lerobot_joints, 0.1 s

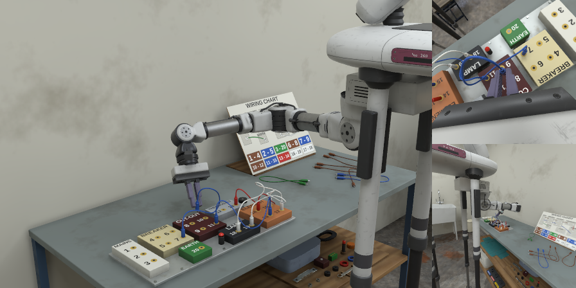R joints 16 84 -92 91 118 -84 -86, 604 325 112, -52 23 -82, 37 93 2, 10. Torso joints 669. Base. Camera -550 1295 772, 70 -64 -30, -68 -73 -2
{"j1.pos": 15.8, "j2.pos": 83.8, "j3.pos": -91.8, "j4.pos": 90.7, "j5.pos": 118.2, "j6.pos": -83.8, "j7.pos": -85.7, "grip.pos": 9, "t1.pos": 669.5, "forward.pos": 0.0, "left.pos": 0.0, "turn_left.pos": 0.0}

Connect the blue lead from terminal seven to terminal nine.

{"j1.pos": 17.3, "j2.pos": 79.3, "j3.pos": -92.5, "j4.pos": 91.1, "j5.pos": 118.8, "j6.pos": -83.0, "j7.pos": -86.6, "grip.pos": 0, "t1.pos": 669.4, "forward.pos": 0.0, "left.pos": 0.0, "turn_left.pos": 0.0}
